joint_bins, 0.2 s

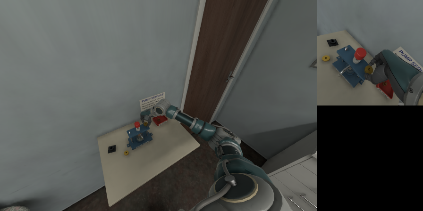R joints 32 48 -33 99 56 -61 12, 573 -196 1054, -2 13 -99, 94 35 3, 13, tips 15 27 124, 16 65 126, 7 45 63, -10 43 56, -22 41 51. Torso joints 890. Base. Camera 128 -47 1619, 66 -37 -66, -49 -87 0

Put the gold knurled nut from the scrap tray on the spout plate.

127 128 128 127 127 130 128 0 128 128 128 128 128 128 128 128 128 128 128 128 128 128 128 128 128 128 128
